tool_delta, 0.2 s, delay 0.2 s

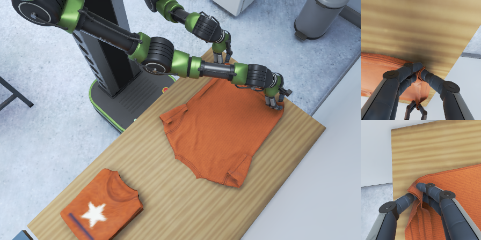R 403 1071 464, 39 85 -36, -71 3 -71, 0, tips 0 -7 145, 12 0 146, -12 3 146. L 198 1070 652, 26 90 -35, 68 8 72, 0, tips 0 3 144, 12 -5 147, -12 -8 148. Base. Camera 1102, 0 94 35, 100 -1 0

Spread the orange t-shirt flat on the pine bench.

R500499500500500500500t500532478i500474484m500474485 L500501500t500469478i500527484m500529483 B500501500
